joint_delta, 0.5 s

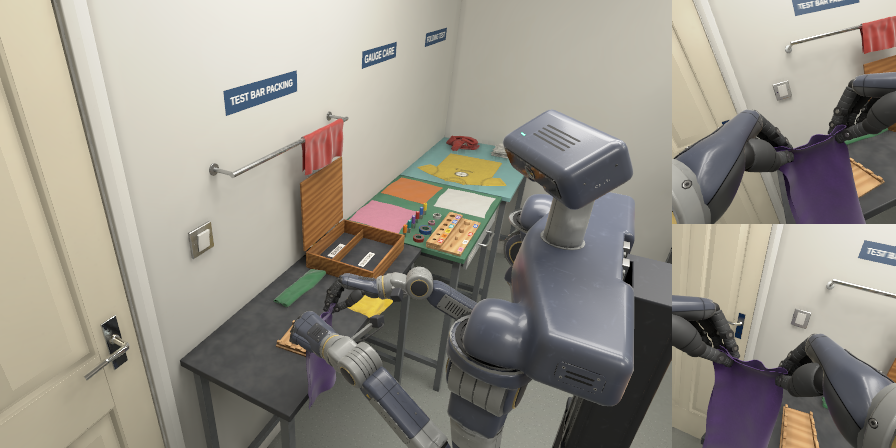R joints 15 -1 -27 116 14 -41 10, 507 -48 1066, 50 46 -73, 83 -1 56, 0, tips 14 42 125, 20 54 126, 2 49 127, -12 47 122, -28 49 109. L joints -99 -1 86 116 17 -41 10, 508 50 1067, 49 -48 -73, -83 1 -56, 0, tips 15 -41 125, 20 -54 126, 4 -51 127, -13 -47 122, -28 -49 109. Torso joints 680. Base. Camera 33 773 1831, 43 -77 -48, -87 -49 1

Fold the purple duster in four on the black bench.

R499501500502500498501501t503522491i500485495m502492496r500501499l500500500 L525503477502501498496500t502476491i500515495m501509495r500499499l500500500 B500500500
